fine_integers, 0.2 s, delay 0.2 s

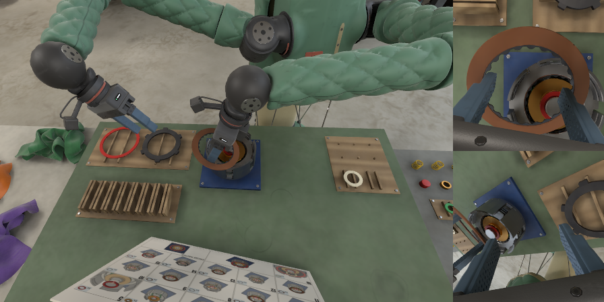R 415 -677 201, 16 47 -87, -54 -69 -48, 69. L 490 -502 152, -12 -35 -93, -87 49 -7, 73. Camera 838 -536 629, -56 10 -82, 24 97 -5
41524,-67718,20125,-24938,8020,-45,6935,49017,-50160,15222,14122,-24558,3520,7256

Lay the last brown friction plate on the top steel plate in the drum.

37639,-67962,14461,-25782,11483,445,6935,46452,-46497,12530,15324,-26606,885,7492
